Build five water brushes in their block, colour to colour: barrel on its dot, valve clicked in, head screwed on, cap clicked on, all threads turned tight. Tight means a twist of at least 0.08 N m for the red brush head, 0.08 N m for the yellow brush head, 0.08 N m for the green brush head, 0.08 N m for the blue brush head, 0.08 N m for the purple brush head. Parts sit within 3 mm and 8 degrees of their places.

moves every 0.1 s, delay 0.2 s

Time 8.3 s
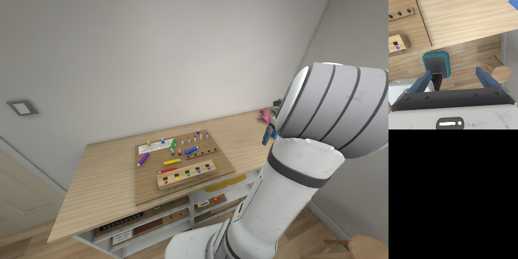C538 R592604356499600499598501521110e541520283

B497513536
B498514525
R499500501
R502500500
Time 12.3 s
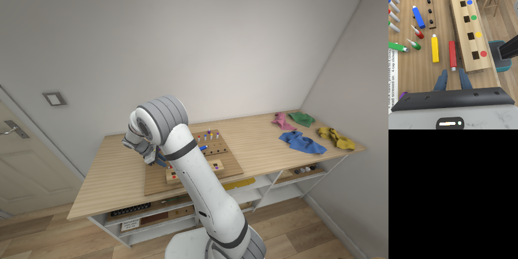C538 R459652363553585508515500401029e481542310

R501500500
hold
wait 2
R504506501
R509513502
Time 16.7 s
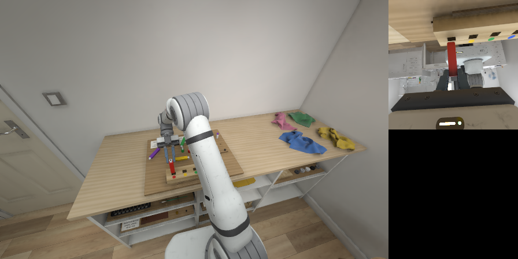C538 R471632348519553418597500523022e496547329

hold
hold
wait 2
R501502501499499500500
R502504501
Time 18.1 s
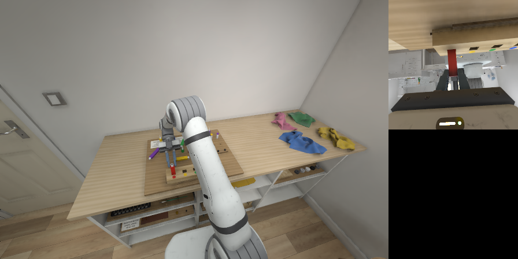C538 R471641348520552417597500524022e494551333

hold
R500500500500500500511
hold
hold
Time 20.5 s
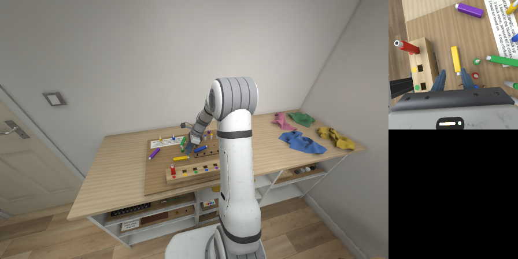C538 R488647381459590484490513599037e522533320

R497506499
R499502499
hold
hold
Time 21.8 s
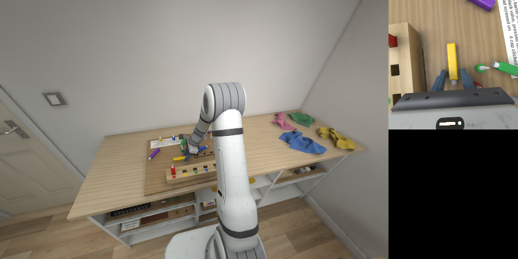C538 R484663381459591491481500598037e519539327

hold
hold
hold
R500490500
R499479498498501500500
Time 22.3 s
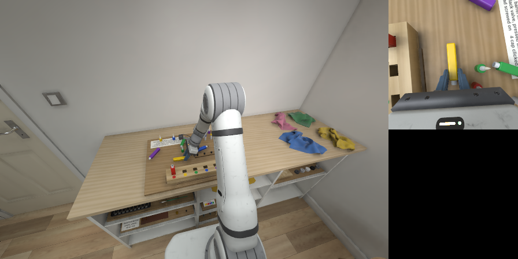C538 R484664381459591492481500598022e519539327

R495469488489506498500
R490466478479512496500
R490473472471516491500
R492481470467519487500
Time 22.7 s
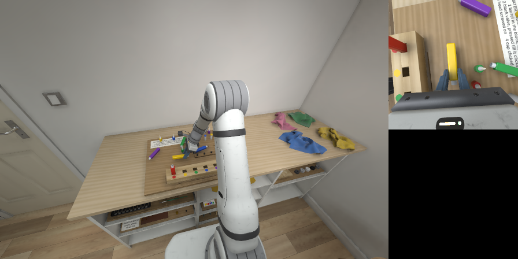C538 R484658380459590489482503598022e519536323

R495485471467519482500
R498486472469518478500
R501486474471518475500
R504485477474517472500
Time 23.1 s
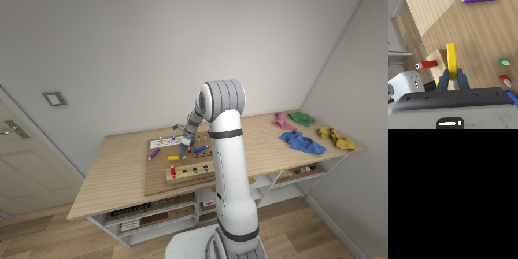C538 R480646367469585457516549586022e515536323

R506484481477514470500
R506485485481512471500
R506487489486509475500
R505489492489507478500
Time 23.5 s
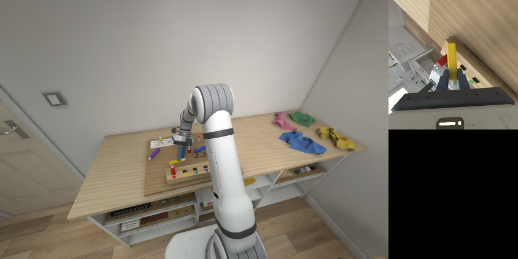C538 R481640358485574434553562558022e510540327

R504491493491506481500
R504492495493505481500
R505490495493505476500
R506490495492506472500
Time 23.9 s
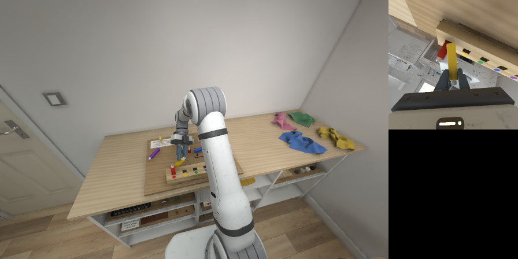C538 R483635353502560420582545536022e507543330

R505495496493505473500
R504501498495504477500
R502506499497502485500
R501510499498501493500
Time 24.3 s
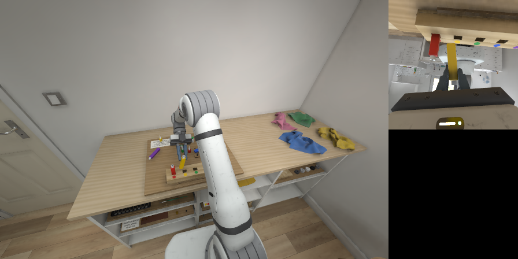C538 R485631351517548414596514526022e503547333

R500508499
hold
hold
hold
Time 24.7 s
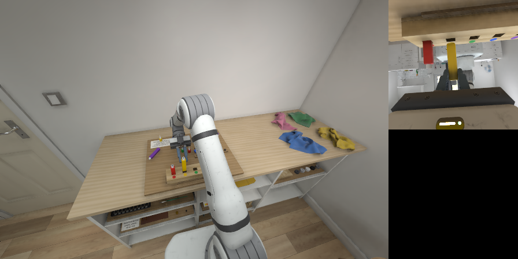C538 R486634351521542412597500524022e501551336

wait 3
R501503500500500499500
R501506500
R500509500
R500512500
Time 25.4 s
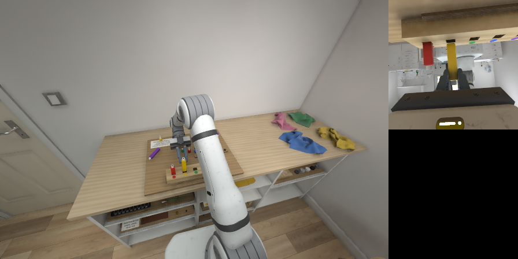C538 R486635351522542412597500524022e501551336

R500514500
R500515500
R500514500
R500512500
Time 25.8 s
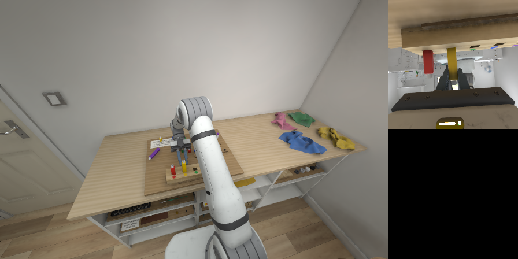C538 R486640351522542412597500524022e500554338

R500508500
hold
hold
R500500500500500500511
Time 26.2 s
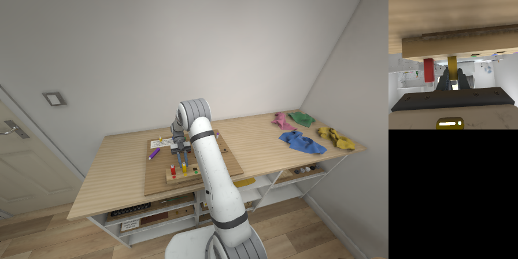C538 R486645351522542412597500524022e499556340

hold
hold
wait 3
R500498501500500500504
R499492506
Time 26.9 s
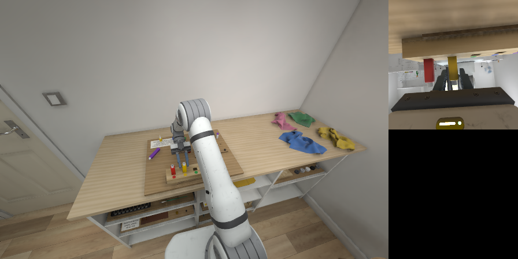C538 R486645351522542412597500524033e499556340

R498486513502500499500
R500486523512501495500
R503490531523501490500
R506501534533502488500
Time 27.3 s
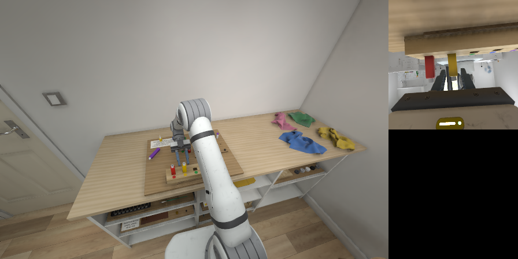C538 R486642354522543412597499524037e500556340

R508512536539503488500
R508515538541504490500
R506512541540504494500
R501507544539504498500
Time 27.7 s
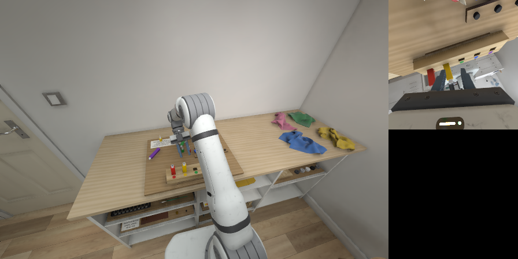C538 R488642369529573438595474514037e501548333

R496504545538504501500
R490500544536503505500
R485496542534501508500
R481496540531500511500
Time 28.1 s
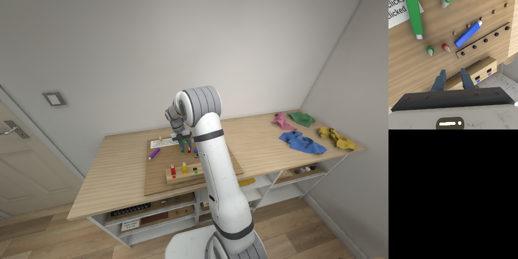C538 R489646387531594486594468490037e503540324

R479500537528499512500
R481510531521499511500
R485520524513499508500
R492522515506499505500
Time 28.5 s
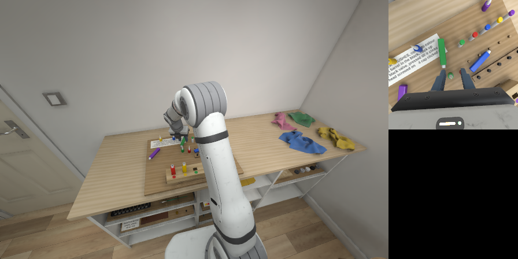C538 R481645405517594530597489478037e504536319

R498517508
R501509503
R501504501501500500500
hold
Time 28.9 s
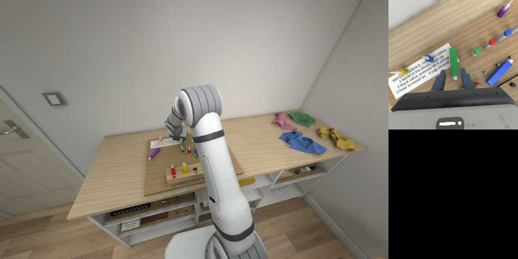C538 R477652412509591541598500479037e503540323

hold
hold
hold
R501509503
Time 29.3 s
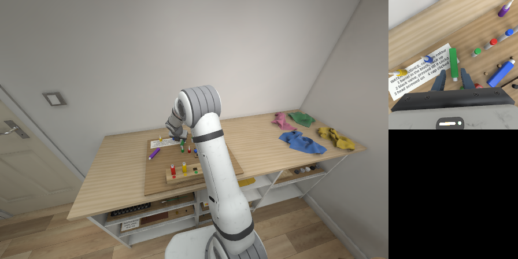C538 R477654413509591542598500479037e502540324

R503519507500499500500
R504523510
R503521509500499500481
R502513505
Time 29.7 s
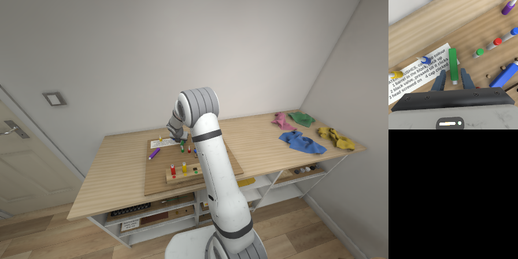C538 R478659414509591541598500480037e502542326

R501505502
hold
hold
hold
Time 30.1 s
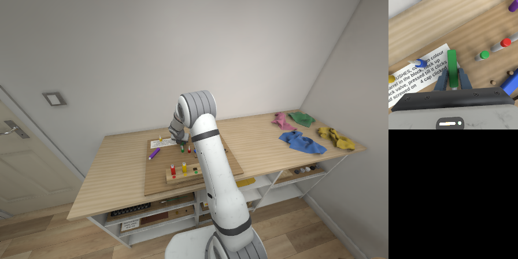C538 R479664417508591542598500480023e501546331

hold
hold
R500490500
R501478499499500499500
R505464495497500498500
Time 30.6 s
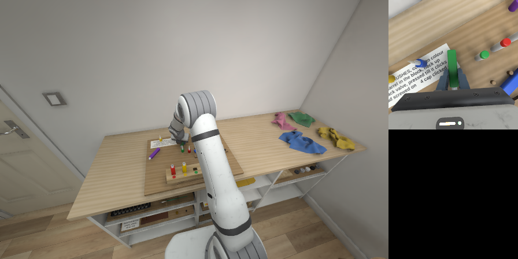C538 R479664416508591541598500480022e501546331

R511457490494500496500
R520462478487501492500
R528472467480501489500
R530480460475500489500
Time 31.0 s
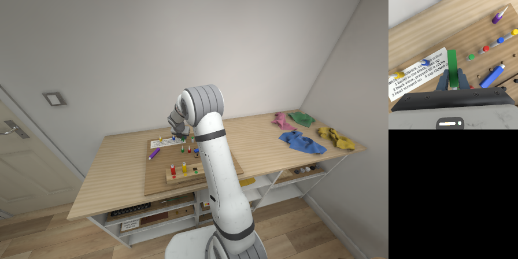C538 R482648413512593535598494480022e504540324

R529485454471499490500
R525486450468498492500
R521486448466497494500
R517485446463496497500
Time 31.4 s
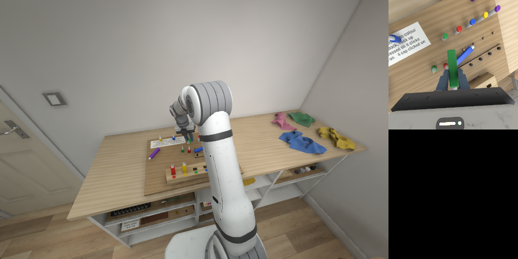C538 R493640398525597505596475486022e508536321

R512484445461496500500
R508483447459496504500
R505484451458496507500
R501490460461497510500
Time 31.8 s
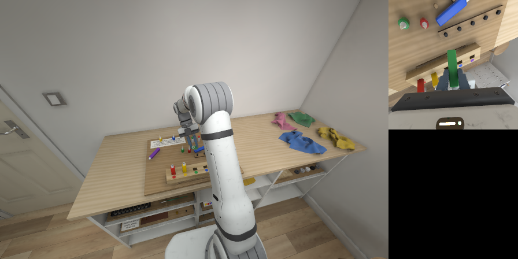C538 R500632372530582451595471510022e509537323

R499499469465499511500
R499512480475500508500
R500523490485500505500
R499522496
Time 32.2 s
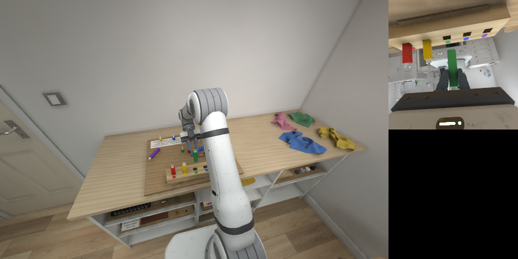C538 R501630356523549416597495523022e509544332

R500516499
R501508499500500500500
R501503499
R500501500
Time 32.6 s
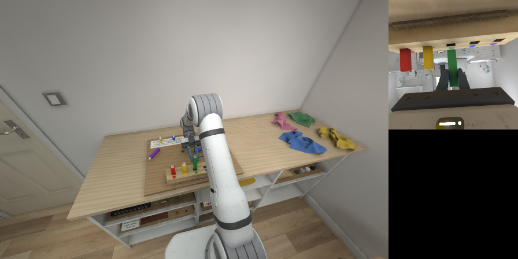C538 R501638355521542412597500523022e508551339

hold
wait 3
R499502500
R499506501501499500500
R499510501
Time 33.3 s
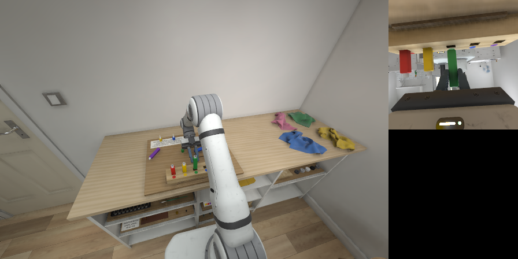C538 R501638355521542412597500523022e508552339

R500513500
R500515500
R500515500
R500514500
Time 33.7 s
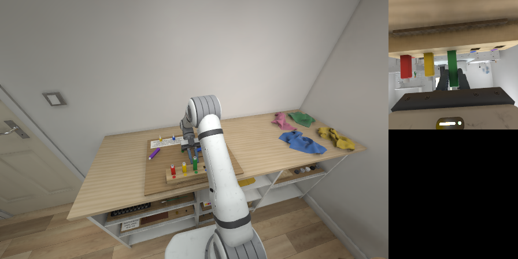C538 R500642355522543412597500524022e507554341

R500513499
R500507500
R500502500
hold
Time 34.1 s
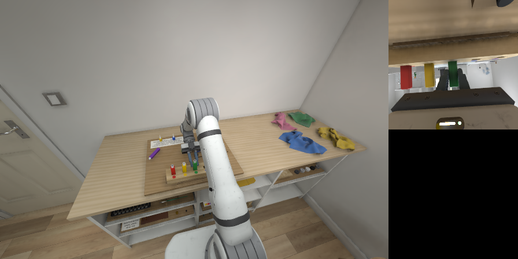C538 R500648355522543412597500524022e506557343

hold
R500500500500500500511
hold
hold
R500500499
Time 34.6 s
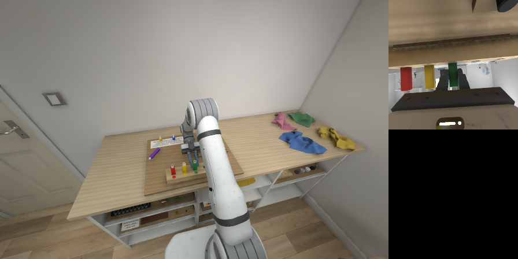C538 R500649355522543412597500524022e506557343

R499497503500500500504
R497491511
R498488520501499508500
R500489528502497522500
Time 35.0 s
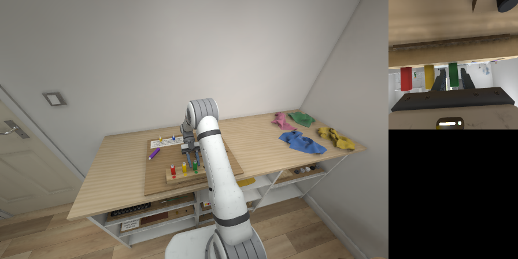C538 R500649355522543412597500524037e506557344

R504492531504494533500
R507499529506492539500
R509504526509490540500
R511506525512488540500
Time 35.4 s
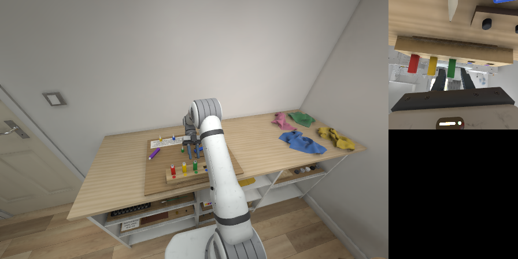C538 R500645365515549414594520527037e510558345

R512505526514486539500
R513504527516485537500
R515503528519484535500
R516502529522483533500
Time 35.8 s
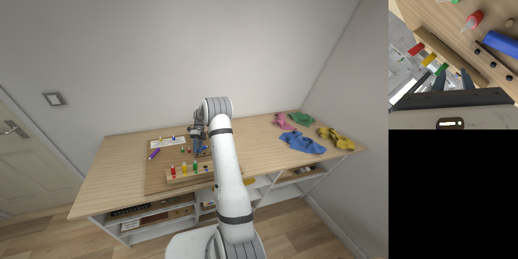C538 R504646377493563423562563547037e520556345

R518500530524481531500
R521499532526480529500
R522499532528480526500
R523499531529479523500
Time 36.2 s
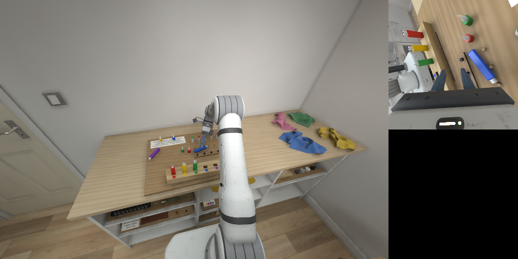C538 R511647391472576442505562579037e529555345

R519503527528480519500
R513511521525483514500
R506516513518488508500
R498515504509494504500
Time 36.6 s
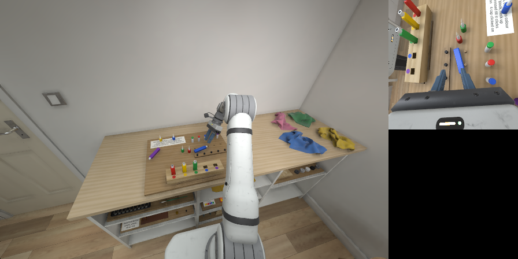C538 R520647403458583462467525591037e537554344

R496511499503498501500
R497506498
R499501499501500500500
hold
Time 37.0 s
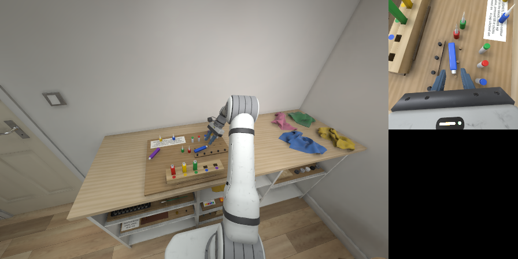C538 R521654407453585474452500588037e539554344

hold
R500500500
hold
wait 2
R496508498
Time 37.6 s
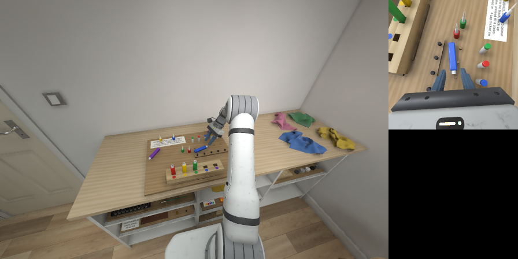C538 R521654407453585475452500588037e539554344

R492517496
R489521495
R490519495500499500481
R494512496
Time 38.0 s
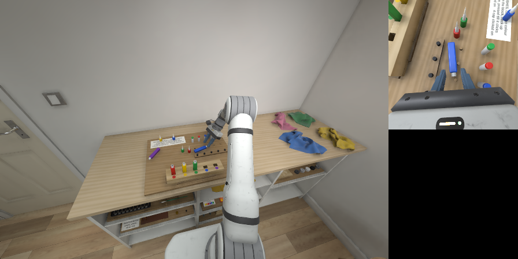C538 R519659406453585475452500588037e538555345

R498505498
R500501500
hold
hold
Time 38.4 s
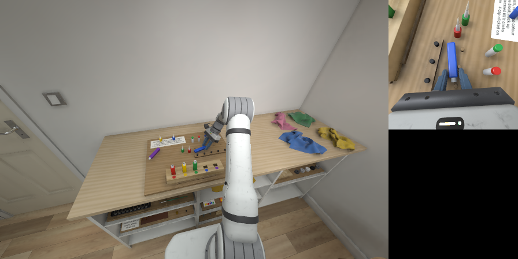C538 R516664405454585474451500587023e537557346

hold
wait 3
R500490499
R499479497498502499500
R496471486489508494500
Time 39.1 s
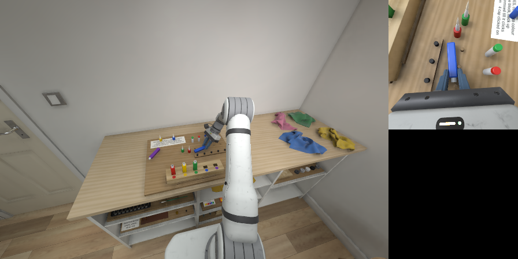C538 R516663405454585474451500587022e537557346

R492470473479515488500
R490476466473520482500
R491482464472521478500
R494486465473521476500
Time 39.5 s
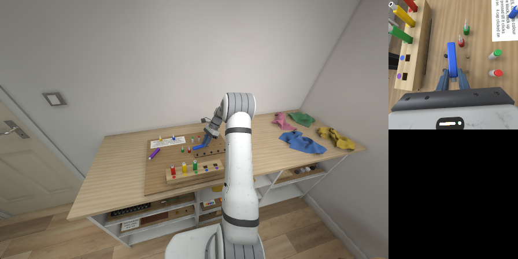C538 R515653399458584466463518591022e534551341

R496486466475521473500
R498486467478521471500
R499485469480520469500
R501483471482519467500
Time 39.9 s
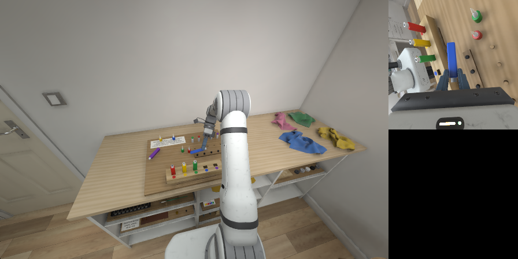C538 R512645382476578443513561578022e528548338

R502483473484519465500
R503482474487518464500
R504481476489516463500
R504482479491514464500
